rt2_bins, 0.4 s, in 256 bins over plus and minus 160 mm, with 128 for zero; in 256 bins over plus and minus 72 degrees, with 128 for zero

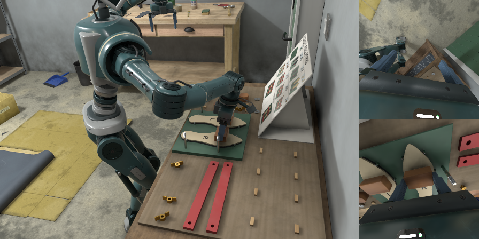R 331 -379 69, -14 11 -98, -60 -80 0, 65. L 347 322 286, -1 1 -100, 99 -12 -1, 110. Base. Camera -94 -1243 730, 25 81 -53, 94 -34 -8

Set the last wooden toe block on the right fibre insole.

0 128 128 121 128 128 127 130 128 128 128 128 128 128 0 128 128 128
